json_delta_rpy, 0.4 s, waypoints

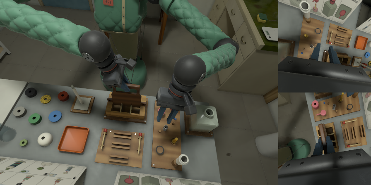R 766 140 991, 1 42 -91, 100 -4 0, 13. L 879 290 970, 37 -18 -91, -4 -98 17, 28. Base. Camera 1087 185 1485, -52 1 -86, -7 100 5

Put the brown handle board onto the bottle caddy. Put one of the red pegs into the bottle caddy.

{"right": {"position": {"x": 1.0, "y": 0.5, "z": -2.9}, "grip": 0.00}, "left": {"position": {"x": 0.4, "y": 0.2, "z": -0.4}}, "base": {"forward": 0.0, "left": -0.1, "turn_left": 0.0}}
